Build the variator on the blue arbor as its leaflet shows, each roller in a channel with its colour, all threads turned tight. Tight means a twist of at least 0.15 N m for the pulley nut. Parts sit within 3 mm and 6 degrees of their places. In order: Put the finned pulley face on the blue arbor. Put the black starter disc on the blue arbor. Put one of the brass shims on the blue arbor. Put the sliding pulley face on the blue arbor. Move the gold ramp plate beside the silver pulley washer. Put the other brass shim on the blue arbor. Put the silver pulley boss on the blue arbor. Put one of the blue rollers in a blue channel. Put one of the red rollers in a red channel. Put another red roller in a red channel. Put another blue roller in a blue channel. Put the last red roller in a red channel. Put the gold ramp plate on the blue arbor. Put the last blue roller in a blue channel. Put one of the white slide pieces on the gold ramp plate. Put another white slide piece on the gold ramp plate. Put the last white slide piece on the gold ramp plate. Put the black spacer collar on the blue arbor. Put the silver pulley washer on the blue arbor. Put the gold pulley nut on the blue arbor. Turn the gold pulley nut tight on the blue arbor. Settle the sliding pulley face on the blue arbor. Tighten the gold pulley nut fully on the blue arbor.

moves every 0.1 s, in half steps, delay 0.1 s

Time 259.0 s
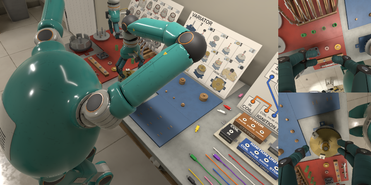C545 R491666444500600499413500450070t500452646i512538647m488540647e536593387 L468656508500600500532500405032t500525630i512476631m488476631e398609531

R500504500t500509500i500488500m500487500
R500506500t500511500i500494500m500489500
R500506500t500512500i500494500m500494500
R500504500t500512500m500496500
R500504500t500502499i500497499m500497499
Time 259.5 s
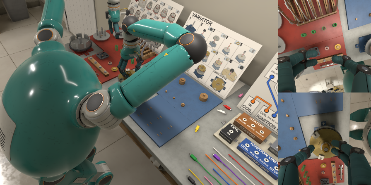C545 R491667445500600499417500444040t500467646i512525647m488523647e536594388 L468656508500600500532500405032t500525630i512476631m488476631e398609531

Rt500507498i500493498m500493498
Rt500502499i500498499m500498499
Rt500509498i500495499m500495499
Rt500513497i500492498m500491498
Rt500516495i500489497m500488496
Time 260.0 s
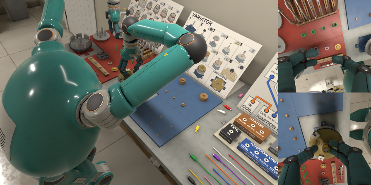C545 R491667445500600499417500444026t500476644i512519646m488519646e536594388 L468656508500600500532500405032t500525630i512476631m488476631e398609531

R500500500t500520491i500485494m500483493
Rt500518490i500485493m500480491
Rt500518492i500487495m500477491
R500498500500502500500t500511496i500497500m500481493
R499500497500516500500t500505500i500505504m500485496
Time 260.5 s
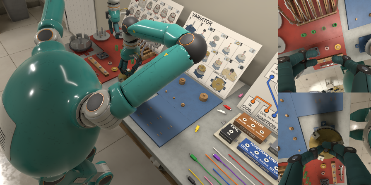C545 R491667445500600499417500444002t500489641i512500639m488517646e536594388 L468656508500600500532500405032t500525630i512476631m488476631e398609531

R499500497500530500500t500502500i500507504m500487496
R499500497500532500500t500506499i500504503m500485496
R500502500500530500500t500510496i500498500m500483494e493486495
R500502500500524500500t500514494i500495498m500481493
R500502500500516500500t500517492i500493497m500478491
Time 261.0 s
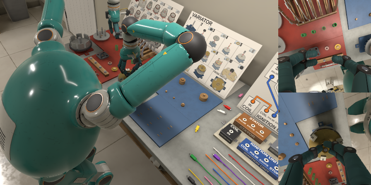C545 R490667444500600499407500463006t500487643i512504643m488516647e535592387 L468656508500600500532500405032t500525630i512476631m488476631e398609531

R500502500500508500500t500519490i500492496m500476489
Rt500521488i500493496m500473487
Rt500522487i500494496m500472486
Rt500523487i500493497m500470486
R500502500500504500500
